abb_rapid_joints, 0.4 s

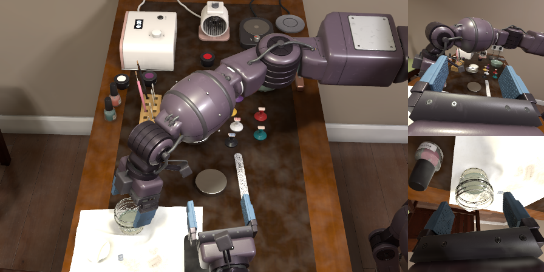R joints 139 28 -87 45 -87 68 14, 951 68 78, 27 17 -95, -56 83 -1, 88. L joints 114 88 -78 106 40 45 48, 772 166 213, 18 -95 25, -98 -19 -2, 92. Torso joints 22. Camera 806 760 1047, 0 -68 -73, -100 -2 2
T_ROB_R: MoveAbsJ [138.8,28.5,-87.3,45.5,-87.5,67.6,13.9], vmax, fine, tool0;
T_ROB_R: g_MoveTo 88.3;
T_ROB_L: MoveAbsJ [114.4,88.5,-78.5,105.9,39.6,44.9,48.1], vmax, fine, tool0;
T_ROB_L: g_MoveTo 91.7;
Set_torso [21.9];

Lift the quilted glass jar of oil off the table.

T_ROB_R: MoveAbsJ [137.3,27.9,-87.3,44.5,-87.6,66.5,13.2], vmax, fine, tool0;
